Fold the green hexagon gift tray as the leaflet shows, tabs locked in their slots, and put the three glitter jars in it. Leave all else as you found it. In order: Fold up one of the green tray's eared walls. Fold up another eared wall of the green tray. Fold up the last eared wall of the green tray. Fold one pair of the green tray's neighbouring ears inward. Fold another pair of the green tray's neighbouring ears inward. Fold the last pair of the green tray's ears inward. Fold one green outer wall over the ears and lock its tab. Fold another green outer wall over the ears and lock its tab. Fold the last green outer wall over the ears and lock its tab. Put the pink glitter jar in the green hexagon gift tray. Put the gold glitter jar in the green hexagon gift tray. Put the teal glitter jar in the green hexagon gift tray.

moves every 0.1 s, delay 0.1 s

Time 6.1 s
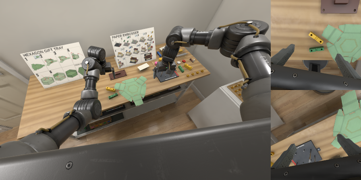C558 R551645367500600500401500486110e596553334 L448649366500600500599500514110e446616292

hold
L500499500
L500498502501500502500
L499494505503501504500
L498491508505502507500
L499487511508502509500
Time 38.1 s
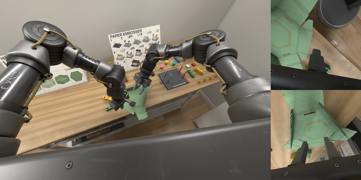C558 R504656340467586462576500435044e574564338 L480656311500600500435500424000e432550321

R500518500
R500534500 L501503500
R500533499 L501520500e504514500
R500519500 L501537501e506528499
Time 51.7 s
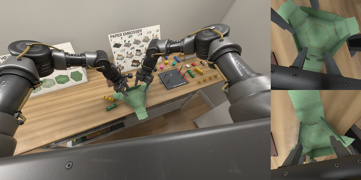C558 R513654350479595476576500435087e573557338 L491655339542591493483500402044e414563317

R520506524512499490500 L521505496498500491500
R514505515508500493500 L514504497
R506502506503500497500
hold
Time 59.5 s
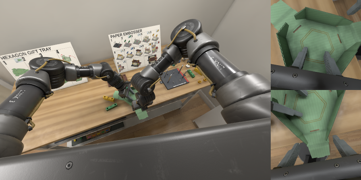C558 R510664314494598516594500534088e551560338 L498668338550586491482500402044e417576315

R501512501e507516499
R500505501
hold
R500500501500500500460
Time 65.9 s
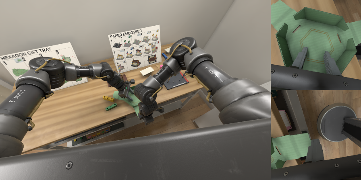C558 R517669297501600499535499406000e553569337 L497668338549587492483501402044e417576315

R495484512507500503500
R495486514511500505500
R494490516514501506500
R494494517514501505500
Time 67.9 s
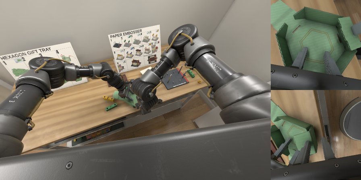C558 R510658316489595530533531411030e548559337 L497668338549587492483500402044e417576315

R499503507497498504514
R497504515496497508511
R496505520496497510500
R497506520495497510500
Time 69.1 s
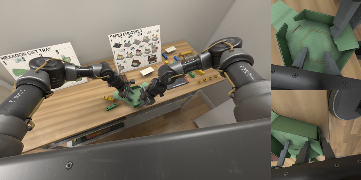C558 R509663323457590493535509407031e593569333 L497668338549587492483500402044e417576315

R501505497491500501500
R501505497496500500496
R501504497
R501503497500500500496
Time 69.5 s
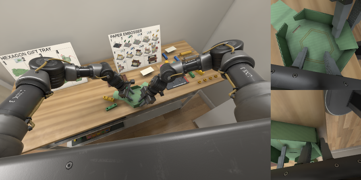C558 R510664322456588484535500406023e593570333 L497668338550586492483500402044e417576315

hold
R501502499500500500496
hold
R501502499499499499496
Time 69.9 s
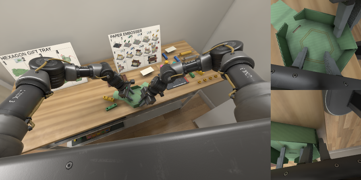C558 R510665322455588484535501406016e594571333 L497668338550586491482500402044e417576315

hold
R501502499499500500496
R501502499500500500500
R501501499500500500496
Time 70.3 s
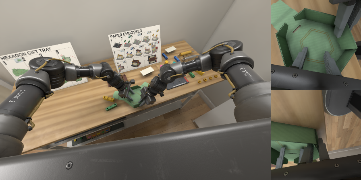C558 R510665322455588484535500406014e594571333 L497668338550586491482500402044e417576315

hold
hold
R500501499499500499506
L500506499500500501496
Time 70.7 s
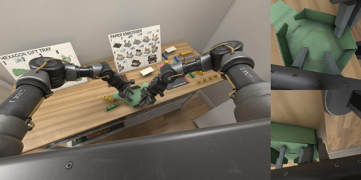C558 R510665321456588484535501406013e594571333 L497668338550586491482500402044e417576315

R500501500 L500503500500499501500
R500501500500500500506 L500497500
R500502500 L500486500500499500500e495488502
R500503500 L501473500e493480504
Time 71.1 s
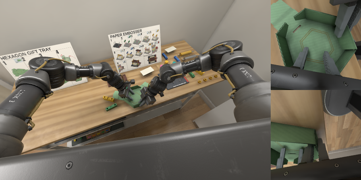C558 R510665321456588483535500406012e593571332 L497667337549587492483500401040e416575315

L505472492
R500503500500500500506 L511479484
L514484479
L515486479
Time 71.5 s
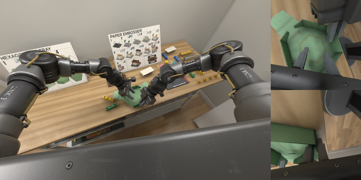C558 R510665321456588483535500406011e594571333 L500657333549587492484500401040e415569316

R500503501500500500506 L512492478
L510498479
R500503501 L506505486
R500503501500501499506 L502509494
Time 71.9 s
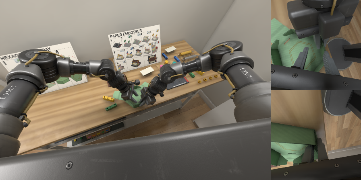C558 R510665321456588483536500407010e594571333 L505654324549587492484500401040e415570316

L500511500
L500510501
R500502501501500500506 L500510501
R499501502501500500506 L500512501
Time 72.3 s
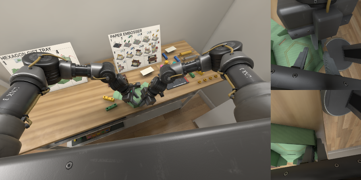C558 R510666321456588483535499406008e594571333 L505657324550586492484500401040e416572316

hold
L499511501
hold
hold
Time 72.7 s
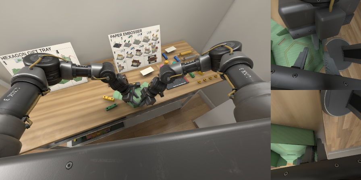C558 R510666321457588483535499406008e593571333 L505658324550586491483499401040e416573316

hold
hold
hold
R499501502500500501510
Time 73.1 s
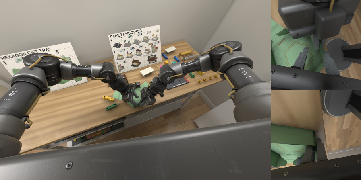C558 R510666321457589483535499406008e593571333 L505658324550586491483499401040e416573316

R499501502500500501509
hold
hold
R500500501
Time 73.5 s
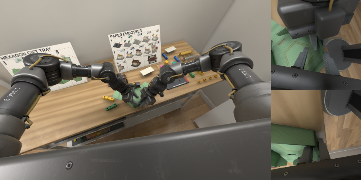C558 R510666321456588483535500406017e593572333 L505658324550586491484499401040e416573316

hold
R501500501500500500503 L500508500
L500500499e500495501
R501499501 L499491500501500501504
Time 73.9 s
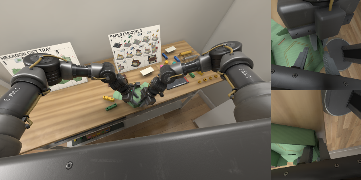C558 R510666321456588483535500406019e594571332 L505658324550586491484499401040e416572316

R508485504 L493489511
R516470506500501499496e517473500 L486491524
R523471506499506496500 L481495532
R526486505497512492500 L482497532
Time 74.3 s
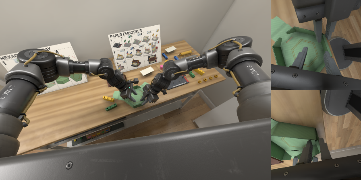C558 R516657323457589484532499405016e599563332 L500654332549587491484500401044e414568316

R527495508496515490496 L488498522
R527497513496517489500 L495498510
R526497517496517489497 L499498501
R525497521497517490500 L500497499
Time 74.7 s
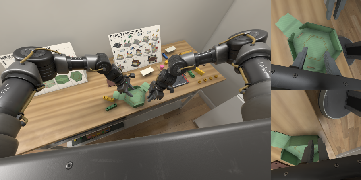C558 R527655327468594488508490401009e602559331 L497653337549587491483500401044e413566316

R523498526498517490497e498487502
R521499530498517490500
R517500534498518490497
R513500538499518490500 L500502500
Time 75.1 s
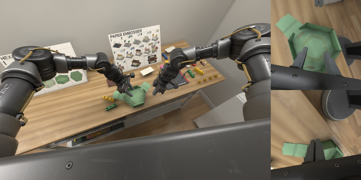C558 R536655340478597492482488402000e601555332 L497653337549587492484500401044e413566316

R508501540500518491500 L500502500
R503501542501518491500 L500503500
R498502544501518491500e465498511 L500504500
R492502546501518491500 L500505500
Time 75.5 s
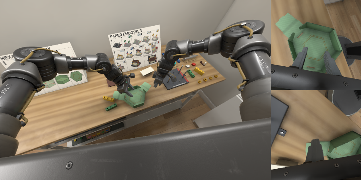C558 R537655357489599496456492410000e591554336 L497654337549587491484500401044e413567316

R486503546502518491500 L499505500
R481503544503517492500 L499505500
R486502528502511494500
R493500511
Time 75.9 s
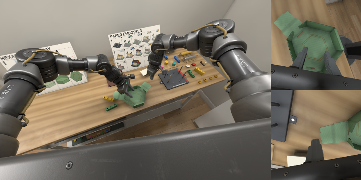C558 R532656373499600499437499422000e572556338 L497656337549587491483500401044e414568316

R500500501 L501500499
hold
hold
hold
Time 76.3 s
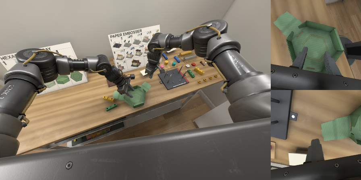C558 R531656374500600500437500423000e570556339 L497656337549587492484500401044e413568316

hold
R499500499 L498500500
L499500500
hold
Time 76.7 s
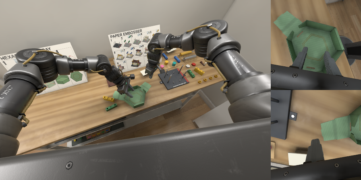C558 R531656374500600500437500423000e571556339 L497656337549587492484500401044e414568316

hold
hold
L500518500
R500503499 L500533500
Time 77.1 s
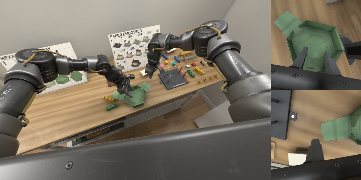C558 R531656374500600500437500423000e571556339 L497658338549587492484500401044e414570316

R499520498 L500532499
R499536498 L500519501e505511498
R499535498 L500512501e505505500
R499523498 L500511500
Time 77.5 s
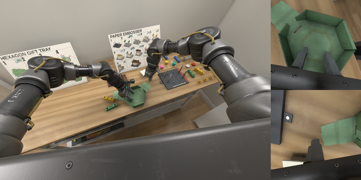C558 R531667373500600499437500423000e568564338 L497668338549587491483500401044e417576315

R498511498 L500507499
R498507497
R497503498
R495502496
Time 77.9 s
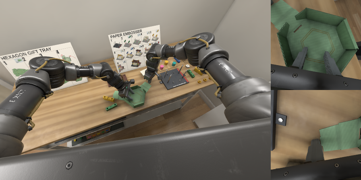C558 R530670373500600500437500423000e567566338 L497668338550586492483500401044e417576315

R495500495
R496496496
R496490496
R495485494499500501500e503486503
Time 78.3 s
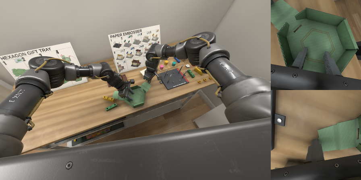C558 R530668371501600501436501423000e568565338 L497668338550586492483500401044e417576315

R492484492495500505500
R491486490490500508500
R489490488488500510500
R488495487488500510500
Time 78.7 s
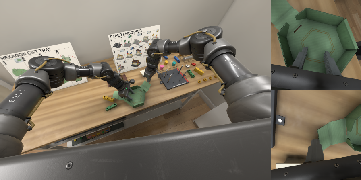C558 R527662369493599492436489424000e571561339 L497668338549587492483500401044e417576315

R489506488491499507500
R492514491
R495512495
R497505497
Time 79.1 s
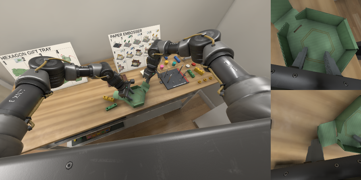C558 R524665365487598484438479424000e570565338 L497668338550586492483500401044e417576315

R497494496499500501500
R494485493497500502500
R490482489496500503500
R488485486496500504514
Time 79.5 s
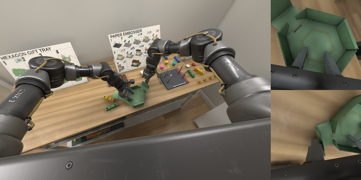C558 R522660362485597481439476425000e572562338 L497668338550586492483500401044e417576315

R489491487496500504500
R491496490496500503530
R493501492
R495504494
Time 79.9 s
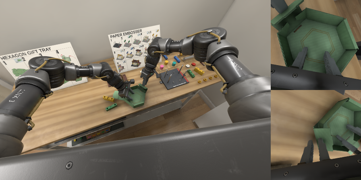C558 R518658357481595477440470426029e573562338 L497668338550586492483500401044e417576315

R497504497
hold
hold
hold
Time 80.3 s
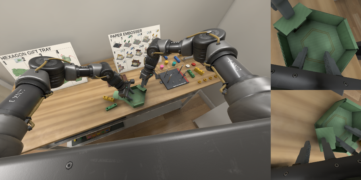C558 R517658356481595477440470426030e573563338 L497668338550586492483500401044e417576315

R497503494502502504514
R493504488505504507511
R491504484507504508500
R491504485507503507500
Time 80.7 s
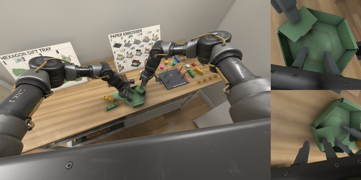C558 R514659352473595483439469427041e581565337 L497668338550586492483500401044e417576315

R492505490510504507500e525509493
R497507496513504507497e524508493
R501507500516504505500e524508492
R503507501517503504496
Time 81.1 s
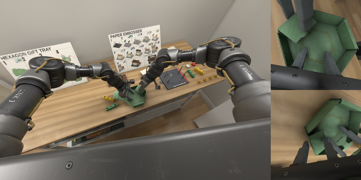C558 R513661349464593501438477425038e591569334 L497668338550586492483500401044e417576315

R503506501517502503500
R503506502517502502496
R503505503516501499500
R503505503513501497496
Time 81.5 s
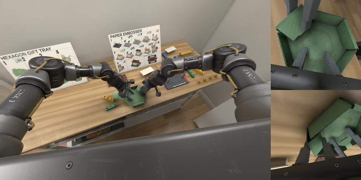C558 R513663349462589524436493423031e597573331 L497668338550586492483500401044e417576315

R504506504
R503506505503500499496
R503505504
R503504504500500499496
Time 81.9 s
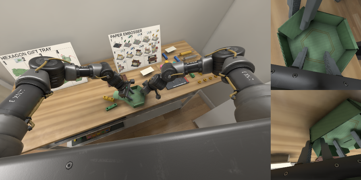C558 R514664350463588530436500423024e597575330 L497668338550586492483500401044e417576315

hold
R503503503500500499496
R502503503
R503503503500500499496 L500507499
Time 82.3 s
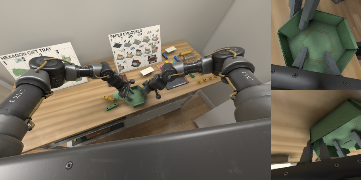C558 R514665350463588530436500423017e597575330 L497668338550586492483500401044e417576315

hold
R502502503500500499496
hold
R502502503500500500496
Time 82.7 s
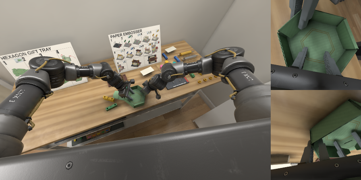C558 R514665350463588530436500423014e597576330 L497668338550586492483500401044e417576315

hold
R502502503500501499506
hold
R502501502500500499506
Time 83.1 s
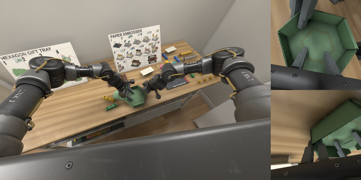C558 R515665350464588530436500423012e597576330 L497668338550586492483500401044e417576315

hold
R501501502500500500506
L500507499500500501496
L500503499
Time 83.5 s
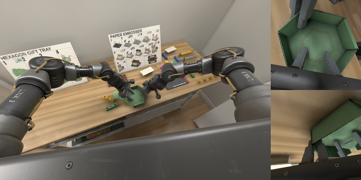C558 R515665350463588530436499423010e597576330 L497668338550586492483500401044e417576315

R501501502500500499506 L500498499
R501502502 L500487500
R501503501 L501474501
R500503499500500500506 L507472505
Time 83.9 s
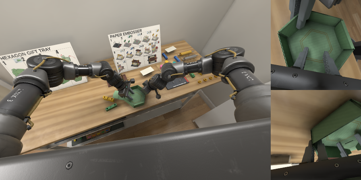C558 R515665350464588530436500423009e597575330 L497663338549587492484500401040e416573315

L514479511
R500503499500500500506 L521484515
R500503500 L522485517
R500503500500500500506 L520491517
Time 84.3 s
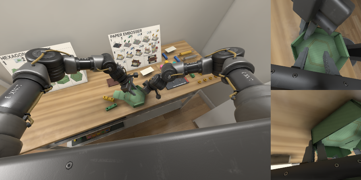C558 R515665350464588530436500423008e597576330 L504655343549587492483500401040e422568318

L516497517
L510504512
L505509507
L501511501
